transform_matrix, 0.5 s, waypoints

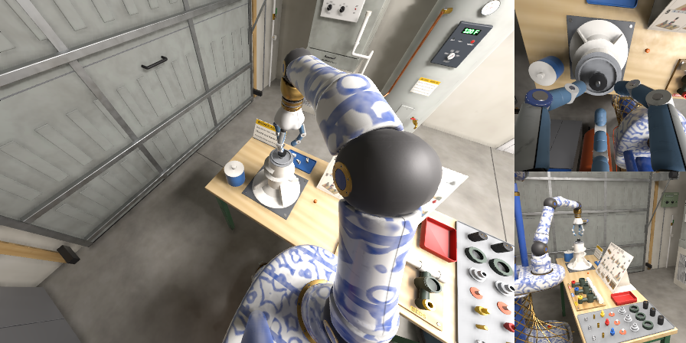R 415 341 1040, 0 -1 -100, -43 -90 1, 44, tips 0 -30 147, 26 15 147, -26 15 147. Base. Camera 0 190 1484, 48 31 -82, 54 -84 0
matrix: 0.904 -0.428 0.004 0.415 -0.428 -0.904 -0.008 0.341 0.007 0.005 -1.000 1.040; gripper: 0.044; thumb: 0.000 -0.030 0.147; index: 0.026 0.015 0.147; middle: -0.026 0.015 0.147
base: 0.000 0.000 0.000

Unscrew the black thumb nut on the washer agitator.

matrix: 0.895 -0.447 0.001 0.414 -0.447 -0.895 -0.008 0.344 0.004 0.007 -1.000 0.990
